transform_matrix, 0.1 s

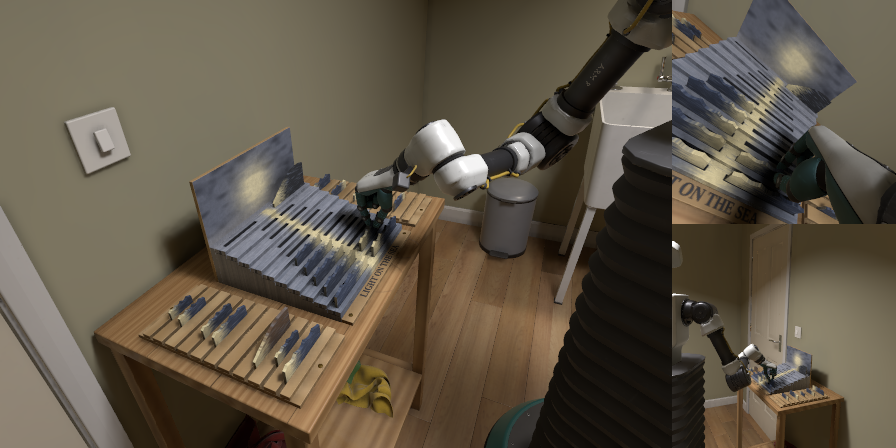R 359 -469 914, -2 -13 -99, 43 -90 11, 0, tips 14 38 124, 16 54 125, 6 45 64, -10 43 57, -22 41 52. Base. Camera 800 117 1354, -44 -73 -52, -84 54 -6
matrix: 0.902 0.432 -0.016 0.359 0.427 -0.895 -0.129 -0.469 -0.071 0.110 -0.991 0.914; gripper: 0.000; thumb: 0.014 0.038 0.124; index: 0.016 0.054 0.125; middle: 0.006 0.045 0.064; ring: -0.010 0.043 0.057; little: -0.022 0.041 0.052
base: 0.000 0.000 0.000

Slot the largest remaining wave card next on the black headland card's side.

matrix: 0.904 0.426 0.036 0.357 0.428 -0.898 -0.103 -0.470 -0.011 0.109 -0.994 0.910; thumb: 0.016 0.045 0.123; index: 0.017 0.046 0.123; middle: 0.006 0.044 0.064; little: -0.021 0.041 0.053
